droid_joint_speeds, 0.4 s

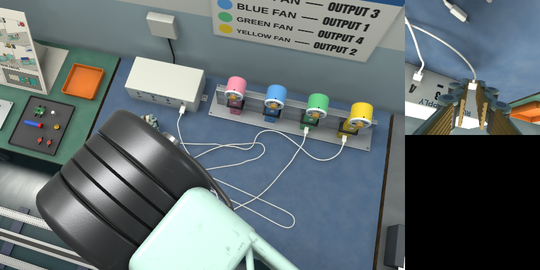R joints 28 71 93 56 -36 -18, 821 -598 69, 25 -67 -70, 94 35 0, 15. Torso joints 352. Base. Camera 480 -255 1060, 15 -31 -94, -97 -21 -9

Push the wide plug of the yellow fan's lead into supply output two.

[-0.07, 0.16, -0.55, 1.30, -0.16, -0.72, 0.95, 0.000, 0.000, 0.000, 0.000]
